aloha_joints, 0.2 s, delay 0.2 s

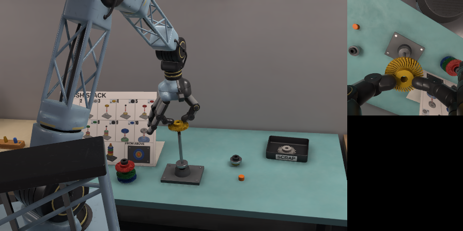R joints 50 25 13 110 -8 45 -124, 524 -386 237, 0 0 -100, -2 100 0, 25, tips 0 -27 158, 30 106 172, 0 21 160, -30 95 176. Torso joints 553. Camera -808 -191 975, 88 -12 -47, -18 -98 -8
[0.875, 0.436, 0.224, 1.927, -0.133, 0.793, -2.171, 0.16, 0.000, -0.027, 0.158, 0.030, 0.106, 0.172, 0.000, 0.021, 0.160, -0.030, 0.095, 0.176, 0.553]

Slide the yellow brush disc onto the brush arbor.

[0.873, 0.445, 0.222, 1.931, -0.136, 0.779, -2.168, 0.07, 0.000, -0.019, 0.155, 0.030, 0.109, 0.169, 0.000, 0.009, 0.154, -0.030, 0.095, 0.176, 0.553]
